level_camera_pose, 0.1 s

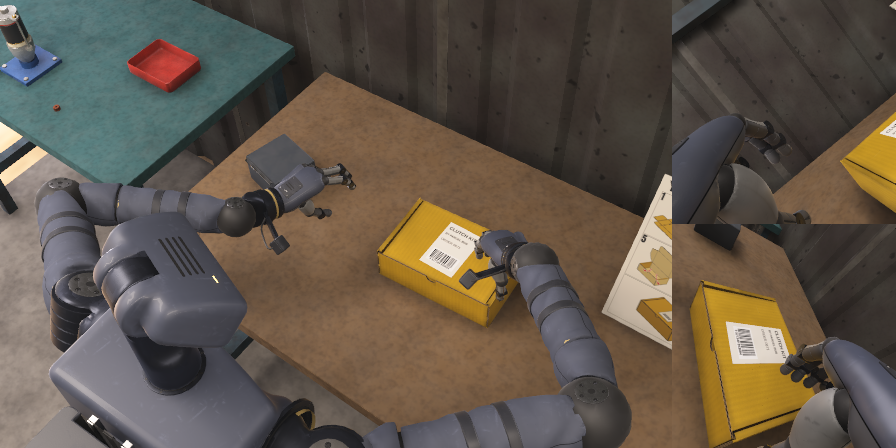R 172 1227 875, -2 99 11, -23 -11 97, 76, tips 15 1 124, 21 92 126, 4 92 126, -13 93 122, -27 91 109. L -109 1188 1047, 53 77 36, -63 64 -44, 57, tips 15 -11 124, 24 -83 126, 7 -83 125, -10 -40 66, -21 -39 60. Base. Camera 1370, -7 77 64, 100 9 0
R543807469498599511477489597076t500500500i500500500m500500500r500500500l500500500 L473797512553577536437564456057t500500500i500500500m500500500r500500500l500500500 B500500500

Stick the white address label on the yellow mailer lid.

R553804460496599513473487595076l499503498 L471796512553577536437564456057t500501501
